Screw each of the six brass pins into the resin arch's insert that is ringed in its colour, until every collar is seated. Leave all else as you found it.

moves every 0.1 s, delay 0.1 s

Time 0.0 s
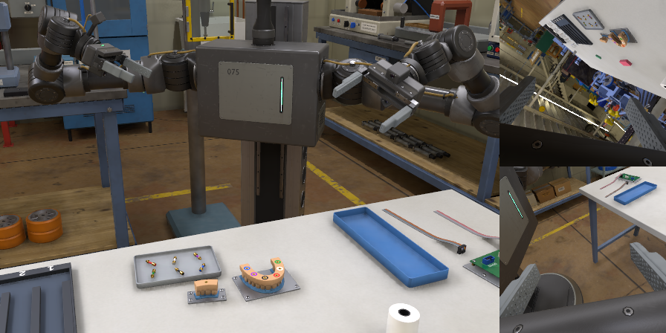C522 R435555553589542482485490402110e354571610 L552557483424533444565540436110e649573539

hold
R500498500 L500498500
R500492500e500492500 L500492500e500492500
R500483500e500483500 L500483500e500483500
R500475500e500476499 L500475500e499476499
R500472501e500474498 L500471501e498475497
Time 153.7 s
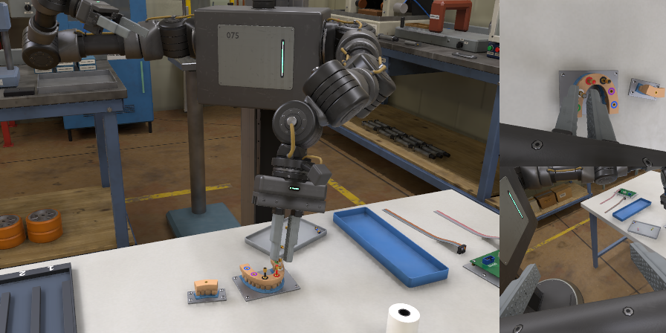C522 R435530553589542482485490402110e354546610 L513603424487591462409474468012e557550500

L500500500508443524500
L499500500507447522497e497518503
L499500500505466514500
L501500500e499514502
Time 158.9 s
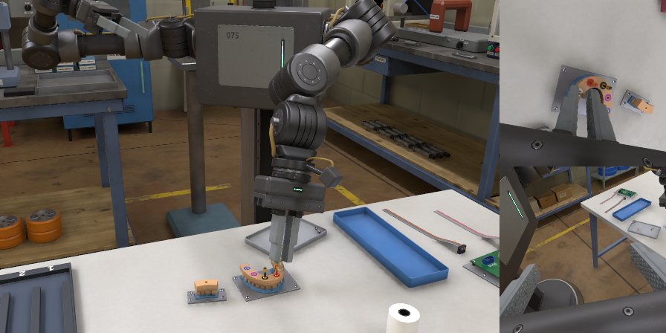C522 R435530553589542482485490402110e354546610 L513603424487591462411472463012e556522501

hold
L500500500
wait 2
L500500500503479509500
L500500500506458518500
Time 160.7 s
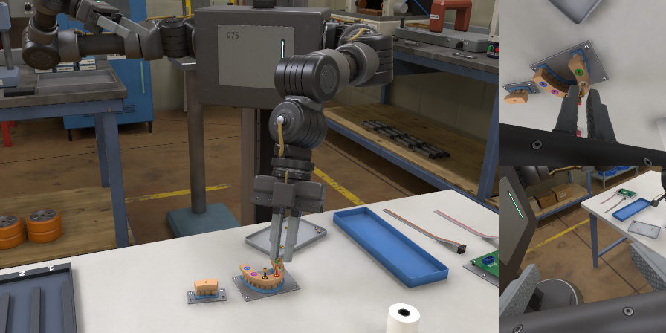C522 R435530553589542482485490402110e354546610 L513603424487591461599508485012e558537499

L500500501508443524500
L501500500508443524500
L500500500508443524500
L500500500508443524500
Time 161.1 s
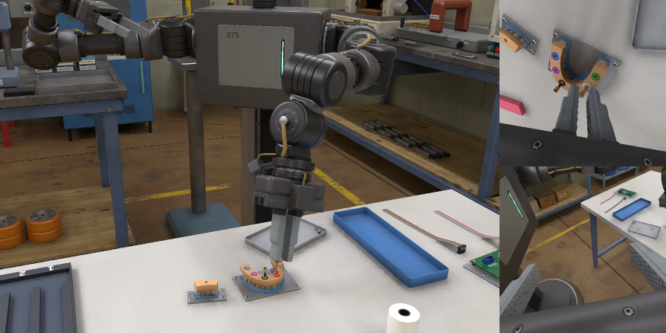C522 R435530553589542482485490402110e354546610 L513603424487591461574535558012e558540499

L500500500508443524500
L500500500508443524500
L500500500508444524500
L500500500508443525500
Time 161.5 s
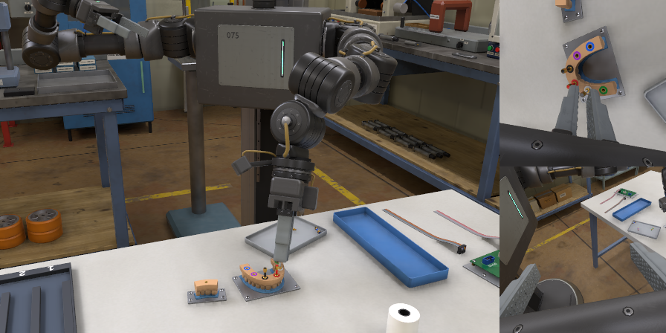C522 R435530553589542482485490402110e354546610 L513603424487591461511540591012e558543499

L500500501508443524500
L500500500508443524500
L499500500508443524500
L500501500508443524500
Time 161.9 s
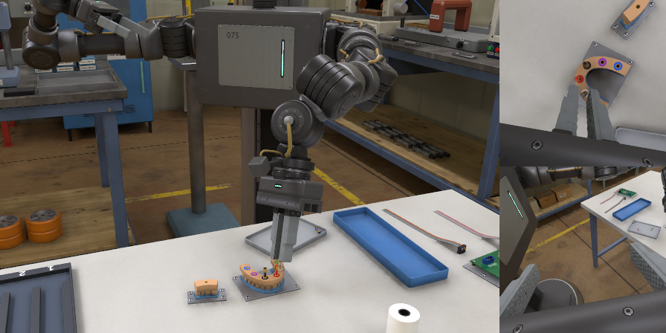C522 R435530553589542482484490402110e354546610 L513603424487591461427518566012e557547499

L500500500508444524500
L501500500508443525500
L501500500508443524500
L500499500508443524500e500506500
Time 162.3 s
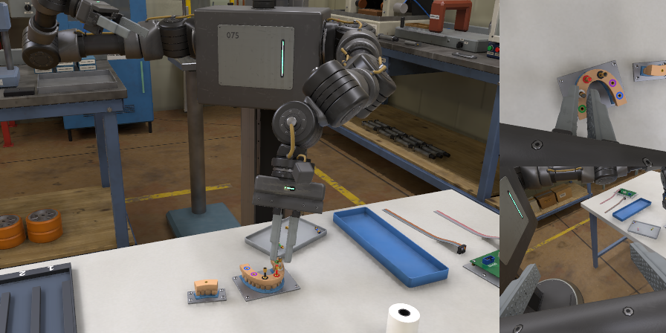C522 R435530553589542482484490402110e354546610 L513604424487591461401488506012e557549499

L499500500508443524500
L500500500507447523497
L500500500505465515500
hold
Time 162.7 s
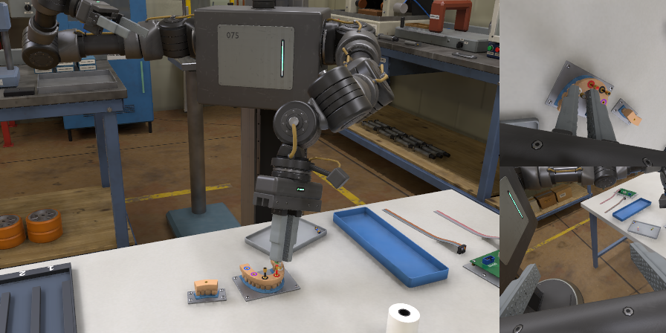C522 R435530553589542482484490402110e354546610 L513603424487591461432463436007e557552500

L500500500500498501497
hold
L500500500
hold
hold
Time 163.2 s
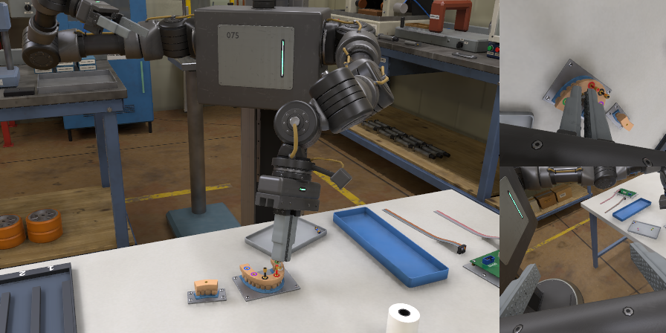C522 R435530553589542482485490402110e354546610 L513603424487591461434463435006e557553500

L500500500500500500506
hold
hold
L500500500497521491500
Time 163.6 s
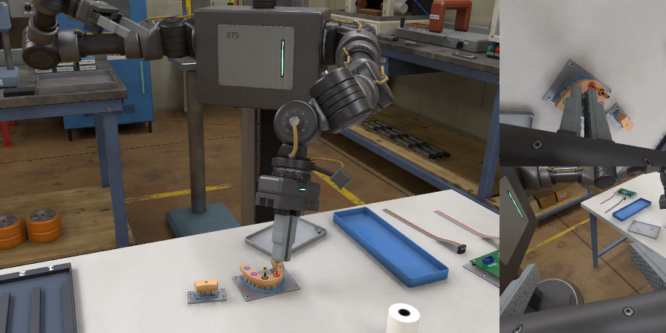C522 R435530553589542482485490402110e354546610 L513603424487591462434463435006e557552500

L500500500494542482500
L500500500492555477500
L500501500492556477500
L500501500492557476500
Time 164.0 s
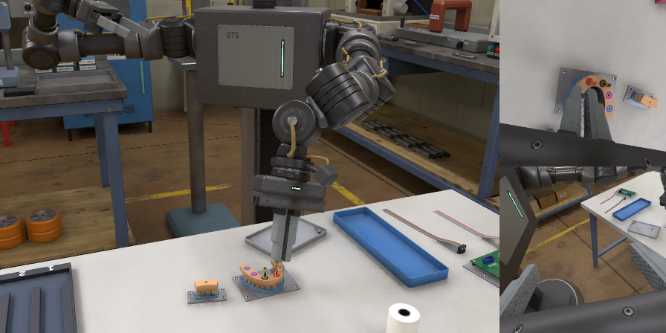C522 R435530553589542482484490402110e354546610 L513603424487591461402482491005e558550499

L501501500492557476506
L501501500492557476500
L501501500492557476500
L501500500492557475500
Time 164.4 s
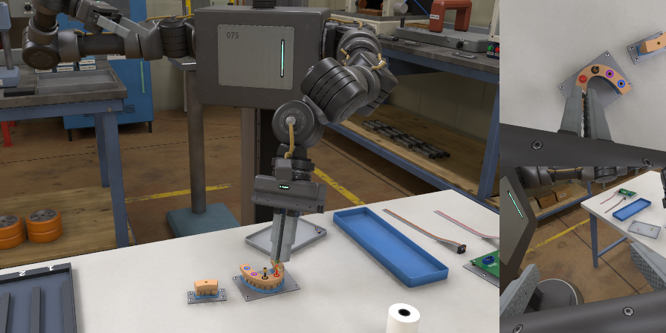C522 R435530553589542482484490402110e354546610 L512603424486591461423514562005e558547499

L501500500492556475500
L501500500492556475500
L501500500491556476500
L501500499491557476500
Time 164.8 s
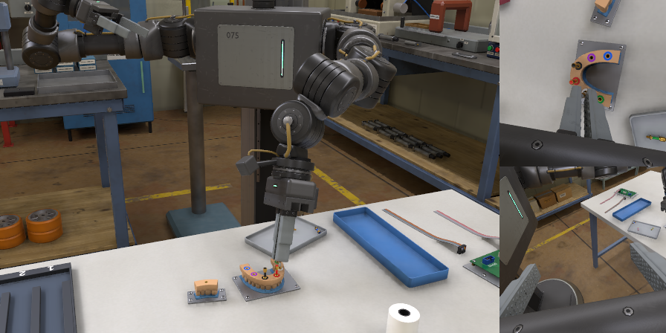C522 R435530553589542482484490402110e354546610 L513603424487591462494538592006e558544499

L501500499491557476500
L501501499492556476500
Re500500499 L501501499491556476500e501488500
L501501499491556476500
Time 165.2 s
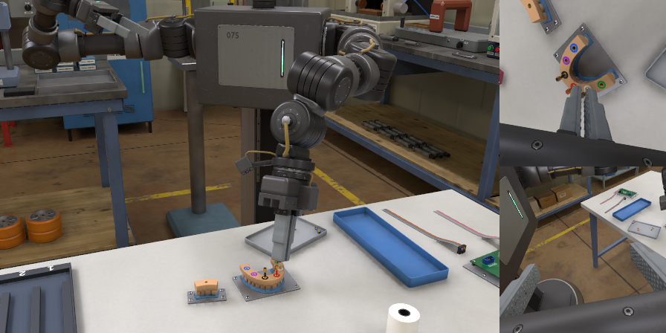C522 R435530553589542482485490402110e354546610 L513603424486591462561538569006e558542499

L501501500491557476500
L501501500492556476500
L501501500492556476500
L500501500492556476500
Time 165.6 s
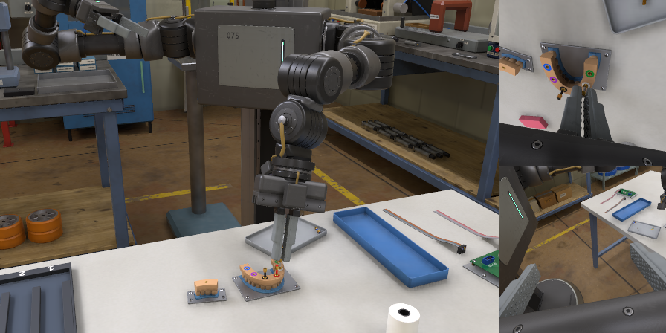C522 R435530553589542482485490402110e354546610 L513603424487591461599511493005e559536499

L500501499492557476506
L501501500492557475500
L501501500492556476500
L501500499491556476500
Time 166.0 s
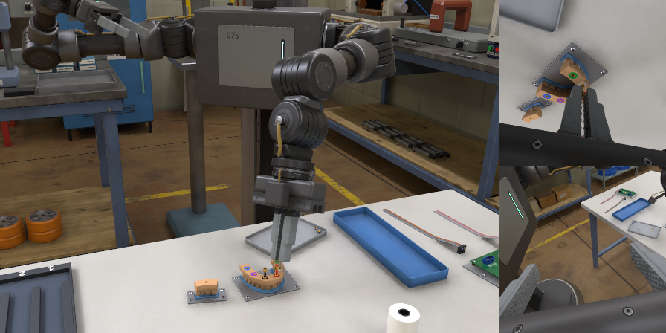C522 R435530553589542482484490402110e354546610 L513603424487591462565479427005e558532499

L501500499491557476500
L500501499492557476500
L500501499492557475500
L500501499491556476500
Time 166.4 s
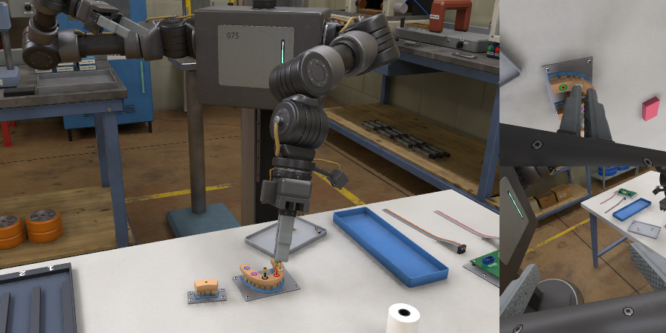C522 R435530553589542481484490402110e354546610 L513603424487591462489460409006e557528500

L500501499491556476500
L500501500492557476500
L500501500493553477510
L500501500495536484506
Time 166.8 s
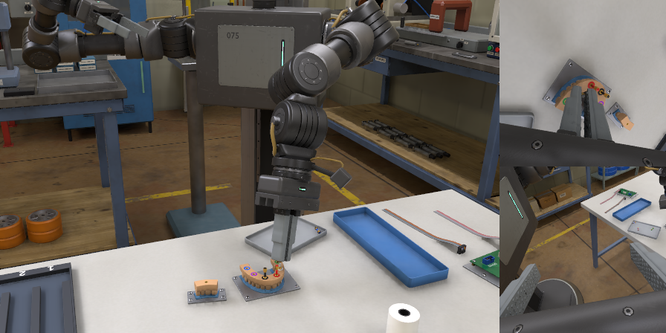C522 R435530553589542482485490402110e354546610 L513603424487591461426465442006e557523501

L500501500497518492500
L500501500
hold
hold
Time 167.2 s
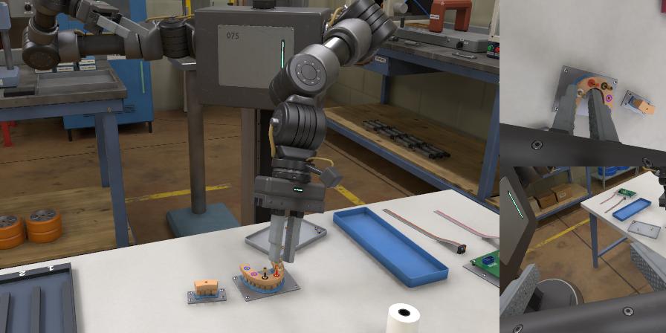C522 R435530553589542482485490402110e354546610 L513604424487591461411472463012e556521502

hold
hold
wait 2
L500500500503479509500
L500500500506458518500
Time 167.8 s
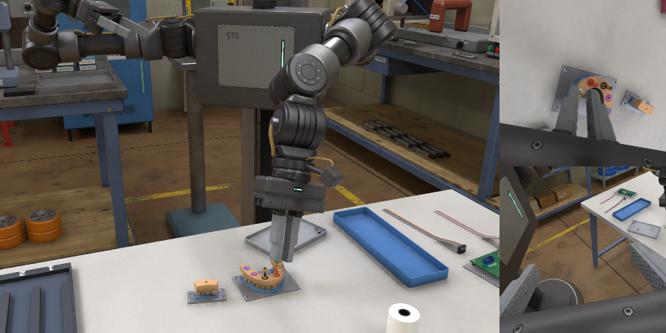C522 R435530553589542482485490402110e354546610 L513604424487591461416469456012e556522501

L501500500508445524500
L500500500508443525500
L500500500508443525500
L500500500508443524500
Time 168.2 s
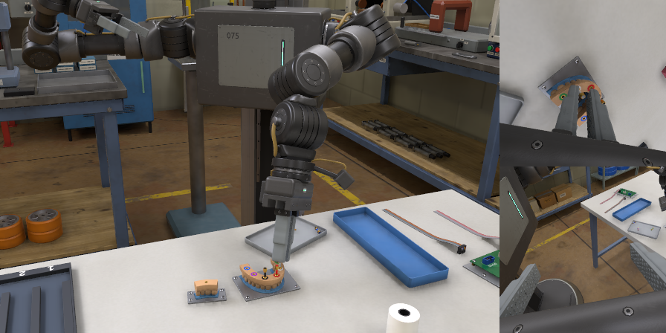C522 R435530553589542482484490402110e354546610 L513604424487591461470459414012e558525500

L500500500508443524500
L500500500509443524500
L500500500509444524500
L500500500508443524500
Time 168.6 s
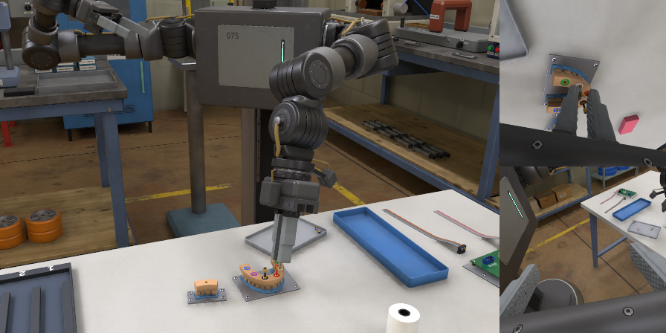C522 R435530553589542482484490402110e354546610 L513603424487591462559476423012e558532499

L500501501508443524500
L500500500508443524500
L501500500508443524500
L500499500508443524500
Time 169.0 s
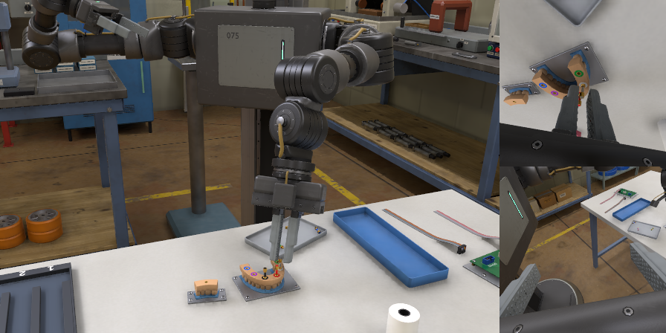C522 R435530553589542482485490402110e354546610 L513604424487591461599508485012e558536499

L500500500508443524500
L500500500508443524500
L500501500508443524500
L500500500508443524500
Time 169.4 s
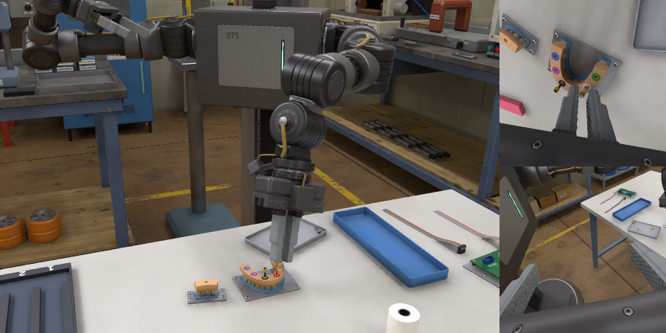C522 R435530553589542482485490402110e354546610 L513604424487591461580533550012e558539499

L500500500508443524500
L500499501508444524500
L500500501508444524500
L500500500508443524500
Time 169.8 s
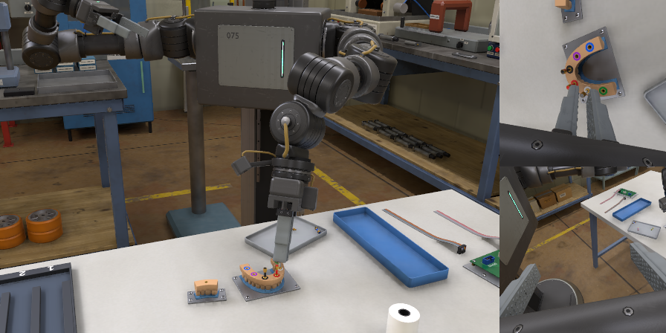C522 R435530553589542482485490402110e354546610 L513603424487591461501539592012e558543499

L500500500508443524500
L500500500508443525500
L500500500508443525500
L501500500508443525500
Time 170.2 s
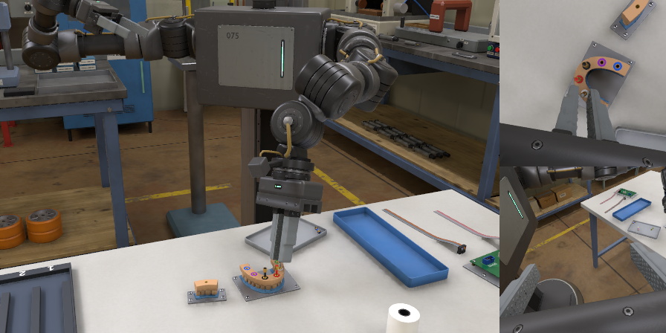C522 R435530553589542482484490402110e354546610 L513603424487591461434521572012e558546499

L500500500508443524500
L500500500508443524500
L499500500509443524500
L500500500508443524500
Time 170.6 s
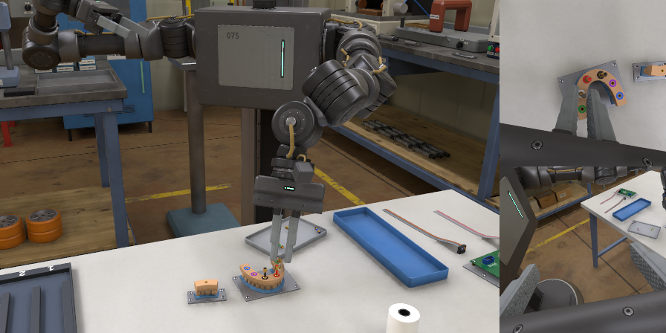C522 R435530553589542482484490402110e354546610 L513604424487591461401488506012e558549499

L500500500508443524500
L500501501507447523497
L500499500505466515500
hold
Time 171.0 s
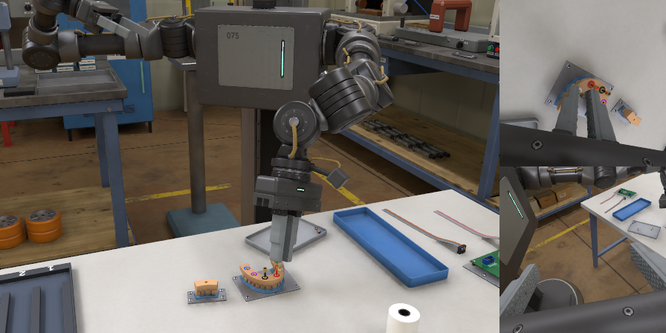C522 R435530553589542482485490402110e354546610 L513604424487591462433463436007e557553500

L501500500500498501497
hold
hold
hold
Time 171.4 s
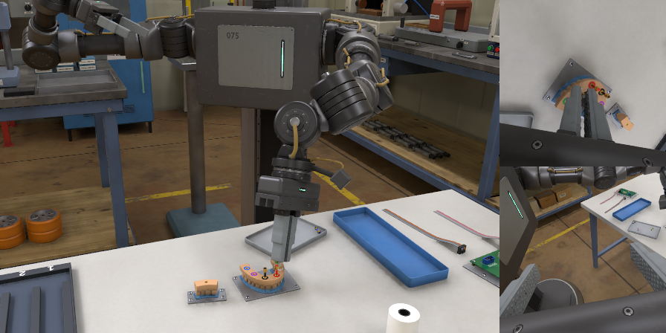C522 R435530553589542482484490402110e354546610 L513604424487591462434463435006e557553500

hold
L500500499500500500506
hold
hold
hold
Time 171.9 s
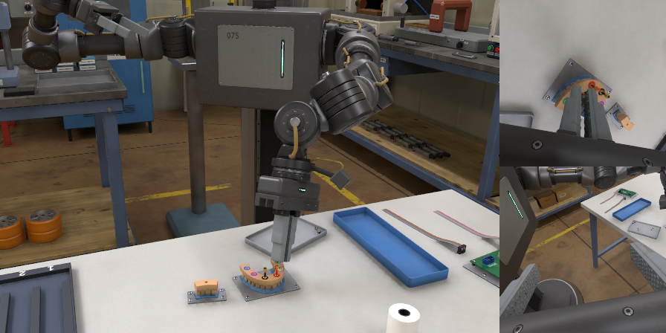C522 R435530553589542482485490402110e354546610 L513604424487591462434463434006e557553500

L500500500496521491500
L500500500493542482500
L500500500492555477500
L500500500492557476500
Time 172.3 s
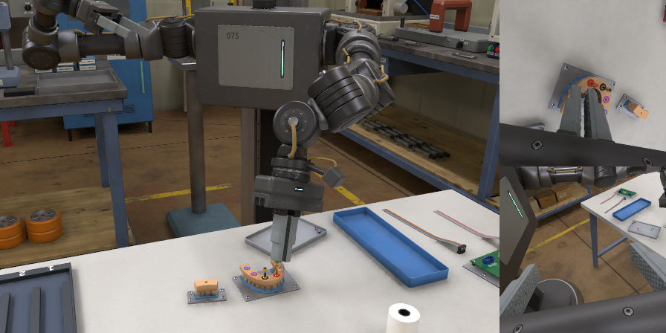C522 R435530553589542482485490402110e354546610 L513603424487591461407475472006e557551500

L500500500492557476500
L501501500492557476506
L501501500492556476500
L501500500492556476500e501489499
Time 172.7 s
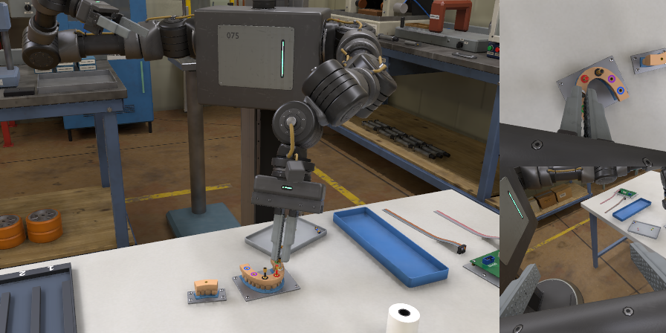C522 R435530553589542482484490402110e354546610 L513604424486591461412506547005e558548499

L501500500492556475500
L501500500492557475500
L501500500491557475500
L501500499492556476500
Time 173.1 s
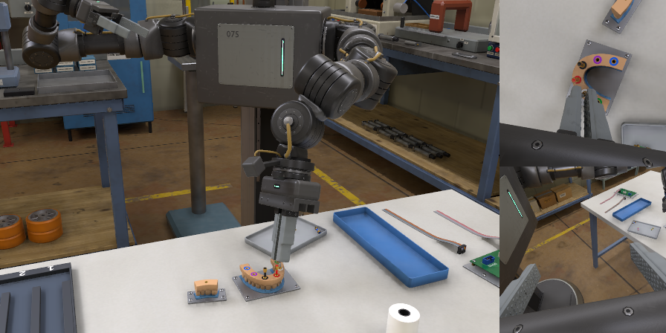C522 R435530553589542482484490402110e354545611 L513604424487591462464532588006e558545499

L501500499492557476500
L500501499492556476500
L500501499491556476500
L500501500491556476500
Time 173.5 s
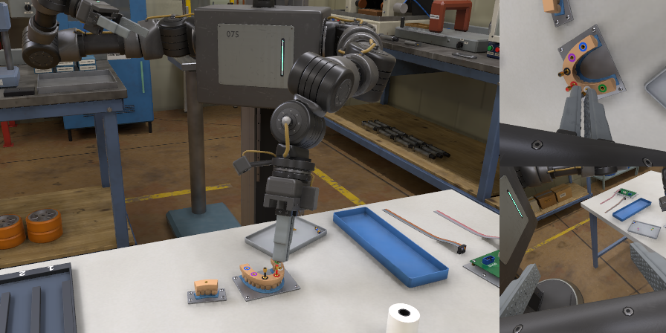C522 R435530553589542482485490402110e354545611 L513603424487591462553539576006e557541499

L500501500492557476500
L500501500492557476500
L500501500492557476500
L500501500492557476500
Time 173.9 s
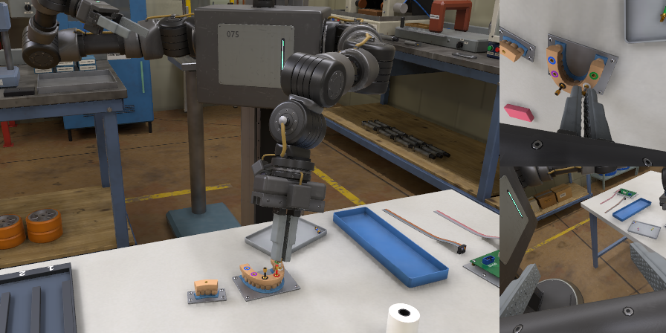C522 R435530553589542482485490402110e354545611 L513603424487591461597519512005e558538499

L501501500492557476500
L501501500492556476506
L501501500492556476500
L501501499492557476500
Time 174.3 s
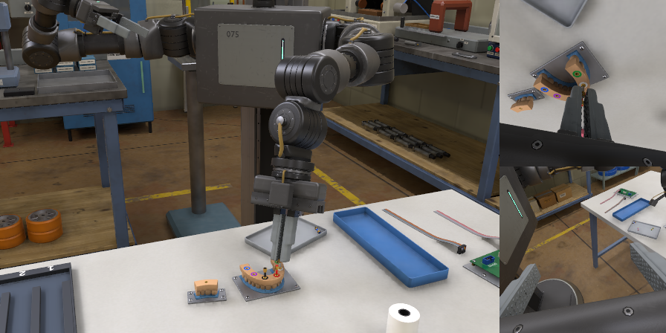C522 R435530553589542482484490402110e354545611 L513604424487591461585490448005e559535499

L501500499492556476500
L501500499492556476500e497485502
L500500499491557475500
L500501499491556476500
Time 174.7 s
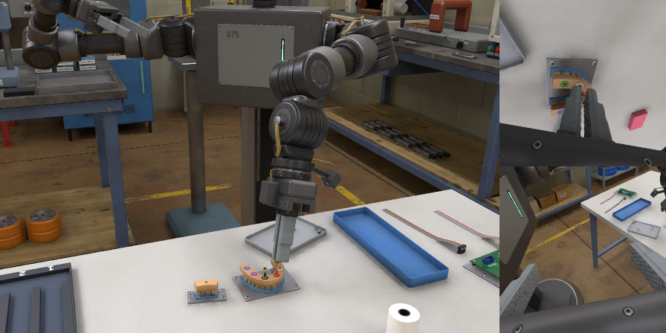C522 R435530553589542481485490402110e354546610 L513604424487591462509463408006e558529500

L500501499491556476500
L500501499492557476500
L500501500492557476500
L500501500493553477510
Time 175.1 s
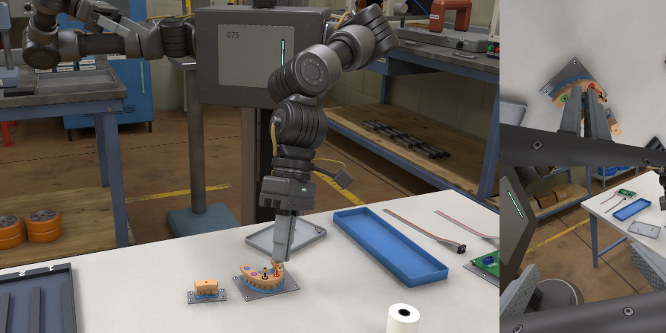C522 R435530553589542482485490402110e354546610 L513603424487591461434463435006e557524501

L500501500495537484506
L500501500497518492500
hold
hold
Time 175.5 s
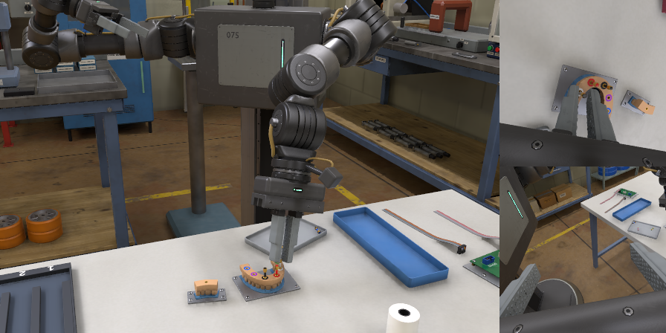C522 R435530553589542482485490402110e354546610 L513604424487591461411472463012e556522501

hold
hold
hold
L500500500503479509500
L500500500506458518500
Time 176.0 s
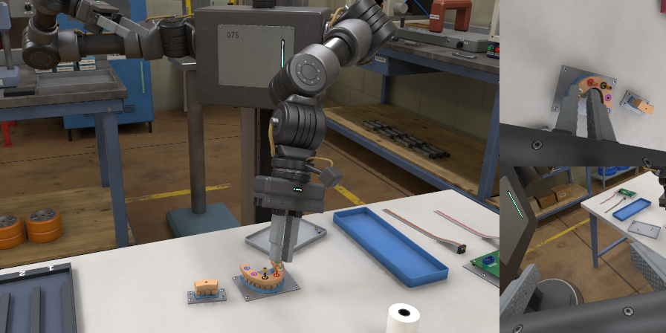C522 R435530553589542482485490402110e354546610 L513604424487591461415469456012e556522501

L500500500508445524500
L500500500508443525500
L500500500508443524500
L501500500508443524500
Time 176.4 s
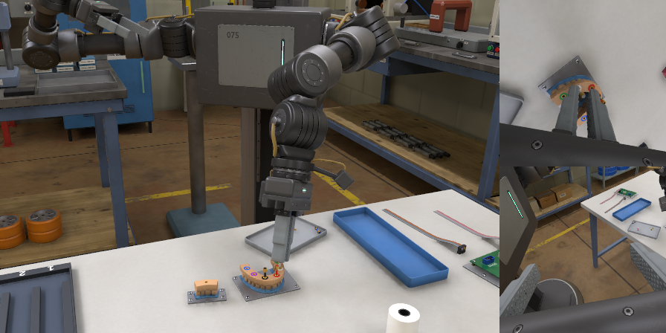C522 R435530553589542482484490402110e354546610 L513604424487591461481459411012e558527500

L500500500508443524500
L500500500508443524500
L500501500508444524500
L500500500508444524500
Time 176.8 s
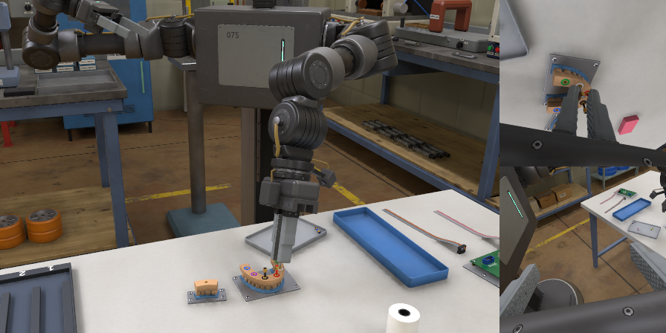C522 R435530553589542482484490402110e354546610 L513604424487591461550472418012e558531500

L500500500508443525500
L500500500508443524500
L501500500508443524500
L500500500508443524500
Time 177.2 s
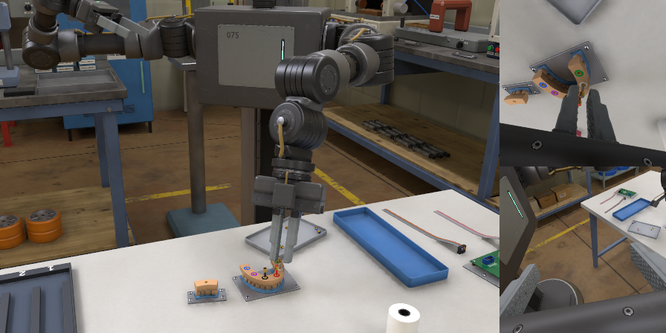C522 R435530553589542482485490402110e354546610 L513604424487591461599508485012e558537499

L500500500508442524500
L500500500508443524500
L500500500508443524500
L500500500508444524500
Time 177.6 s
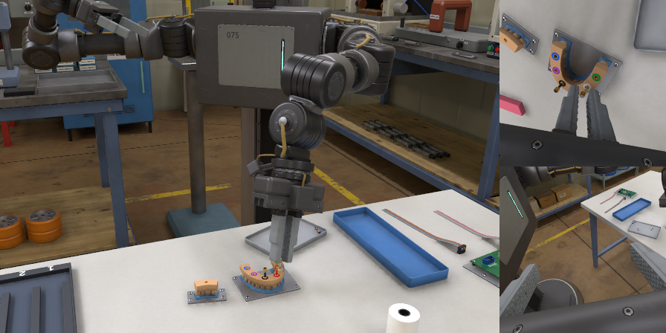C522 R435530553589542482485490402110e354546610 L513604424487591461574535558012e558540499

L500500501508443525500
L500500501508443525500
L501500500508443524500
L500500500509443524500
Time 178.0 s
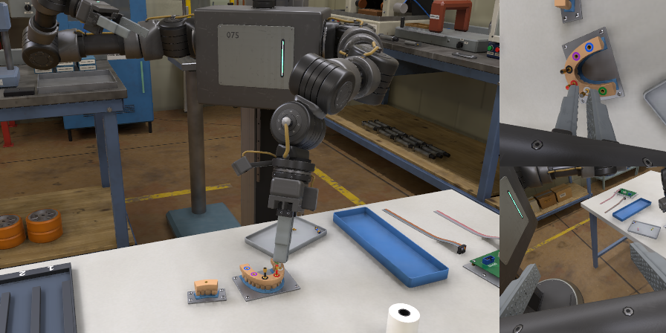C522 R435530553589542482485490402110e354546610 L513604424487591461500539592012e558544499

L500500500509443524500
L499500500508444524500
L500500500508443524500
L500500500508443524500
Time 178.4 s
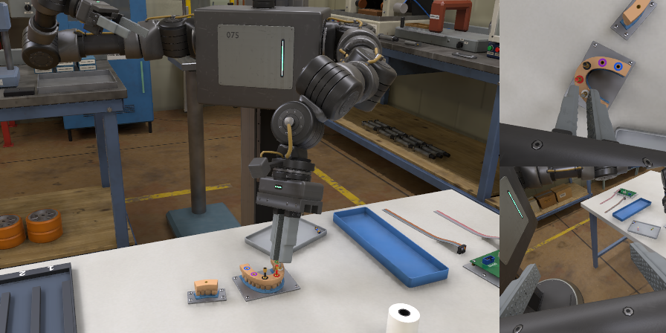C522 R435530553589542482484490402110e354546610 L513604424487591462434521572012e557546499

L500499500508443524500
L500500500508443524500
L500501500508443524500
L501500500508444524500
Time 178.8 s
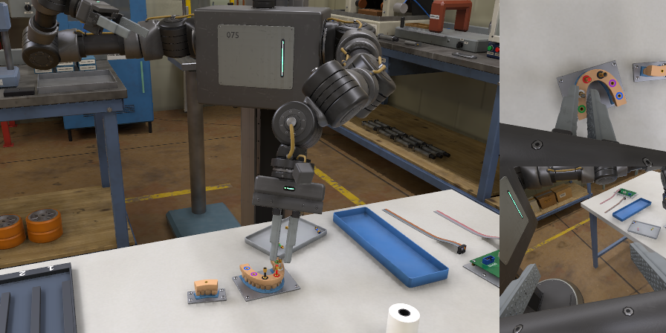C522 R435530553589542482484490402110e354546610 L513604424487591462401484496012e557550499

L500500500508444524500
L500500500507447523497
L500500500505465515500e501505500
L500500500502486506497
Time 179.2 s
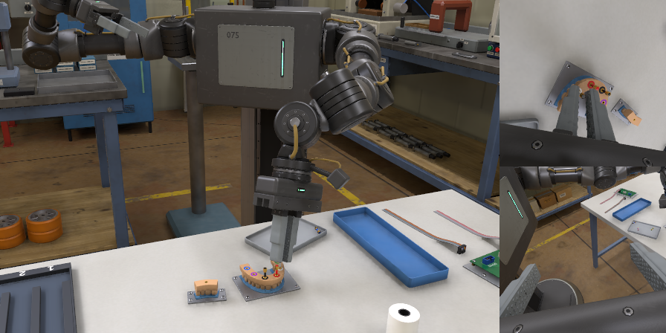C522 R435530553589542482485490402110e354546610 L513604424486591461430464439008e557553500

L500499500500498500497
hold
hold
L500499500500500500506
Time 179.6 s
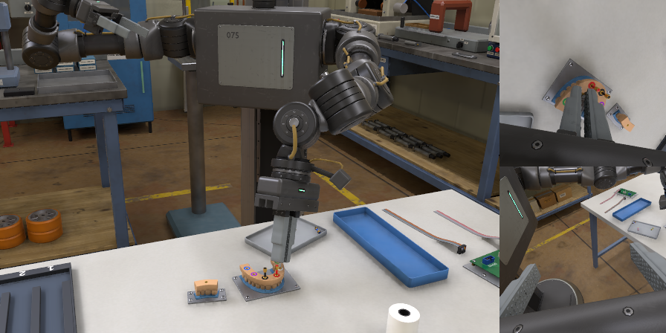C522 R435530553589542482484490402110e354546610 L513604424487591462434463435006e557553500

hold
hold
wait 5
L501498500497521492500
L501498500494542483500
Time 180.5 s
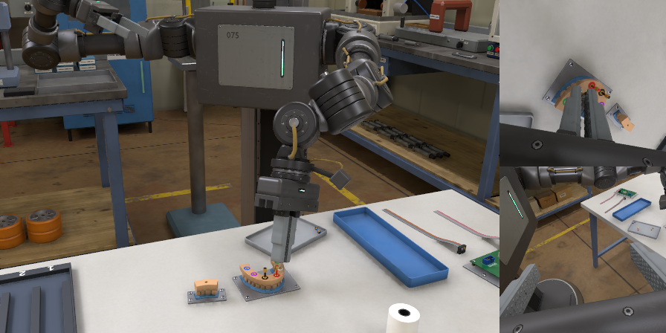C522 R435530553589542482485490402110e354546610 L513604424487592462434463434006e557553500

L500499500492555477500
L500499500491557476500
L500499500491557476500
L500499500492557476506
